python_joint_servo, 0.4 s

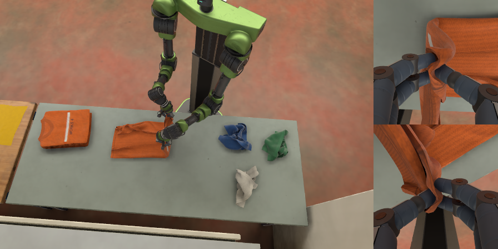R joints -21 -7 123 37 -98 122, 373 -35 1006, 0 0 -100, 2 -100 0, 0, tips 0 -5 141, 12 7 144, -12 7 144. L joints -12 12 102 30 -86 135, 546 64 1008, 0 0 -100, 46 -89 0, 0, tips 0 6 142, 12 -9 145, -12 -8 145. Torso joints 748. Base. Camera 959 479 2599, -35 -21 -91, -55 83 2
right.servo_j([-0.375, -0.123, 2.151, 0.654, -1.713, 2.123])
right.gripper.move(0.000)
right.move_thumb(0.000, -0.005, 0.141)
right.move_index(0.012, 0.007, 0.144)
right.move_middle(-0.012, 0.007, 0.144)
left.servo_j([-0.215, 0.204, 1.776, 0.518, -1.497, 2.356])
left.gripper.move(0.000)
left.move_thumb(0.000, 0.006, 0.142)
left.move_index(0.012, -0.009, 0.145)
left.move_middle(-0.012, -0.008, 0.145)
torso.move(0.748)
base.move(0.000, 0.000, 0.000)

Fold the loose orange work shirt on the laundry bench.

right.servo_j([-0.379, -0.124, 2.153, 0.653, -1.712, 2.126])
right.move_thumb(0.000, 0.011, 0.132)
right.move_index(0.012, -0.007, 0.138)
right.move_middle(-0.012, -0.006, 0.138)
left.servo_j([-0.213, 0.201, 1.781, 0.518, -1.498, 2.355])
left.move_thumb(0.000, -0.011, 0.133)
left.move_index(0.012, 0.007, 0.138)
left.move_middle(-0.012, 0.008, 0.137)
base.move(0.065, -0.096, 0.002)
